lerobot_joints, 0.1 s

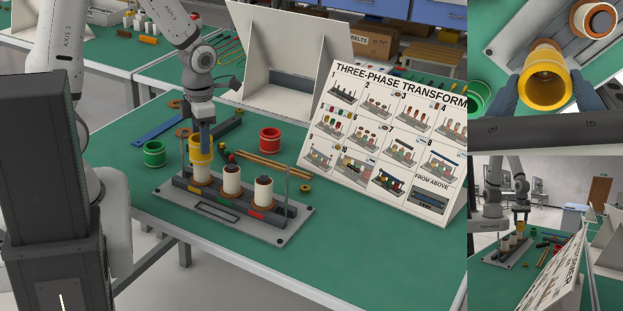R joints 69 10 138 0 32 12, 181 -312 945, 0 0 -100, -99 -15 0, 59. Torso joints 505. Base. Camera -971 -178 1620, 84 -16 -52, -18 -98 0
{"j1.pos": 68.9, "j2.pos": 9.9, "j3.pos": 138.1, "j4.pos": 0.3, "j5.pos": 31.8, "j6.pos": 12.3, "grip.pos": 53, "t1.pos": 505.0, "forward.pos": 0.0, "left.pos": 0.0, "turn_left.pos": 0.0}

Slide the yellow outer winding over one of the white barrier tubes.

{"j1.pos": 68.9, "j2.pos": 9.9, "j3.pos": 138.2, "j4.pos": 0.3, "j5.pos": 31.8, "j6.pos": 12.3, "grip.pos": 44, "t1.pos": 505.1, "forward.pos": -0.1, "left.pos": 0.0, "turn_left.pos": 0.0}
